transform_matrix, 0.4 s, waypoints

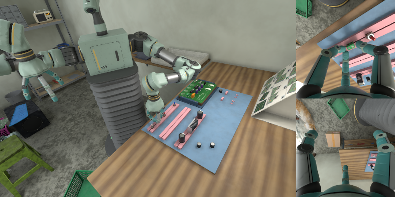R 354 -282 318, 0 0 -100, 0 100 0, 142, tips 0 -82 147, 71 41 147, -71 41 147. L 433 162 47, 0 0 -100, -54 84 0, 21, tips 0 38 147, 7 -4 147, -8 -5 147. Base. Camera 996 19 624, -79 16 -59, 28 95 -12
right matrix: -1.000 0.000 -0.002 0.354 0.000 1.000 0.002 -0.282 0.002 0.002 -1.000 0.318; gripper: 0.142; thumb: 0.000 -0.082 0.147; index: 0.071 0.041 0.147; middle: -0.071 0.041 0.147
left matrix: -0.839 -0.545 0.000 0.433 -0.545 0.839 0.000 0.162 0.000 0.000 -1.000 0.047; gripper: 0.021; thumb: 0.000 0.038 0.147; index: 0.007 -0.004 0.147; middle: -0.008 -0.005 0.147
base: 0.000 0.000 0.000

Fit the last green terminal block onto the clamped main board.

right matrix: -1.000 0.000 -0.001 0.354 0.000 1.000 0.001 -0.282 0.001 0.001 -1.000 0.318
left matrix: -0.839 -0.545 0.002 0.434 -0.545 0.839 0.000 0.162 -0.002 -0.001 -1.000 0.041; gripper: 0.020
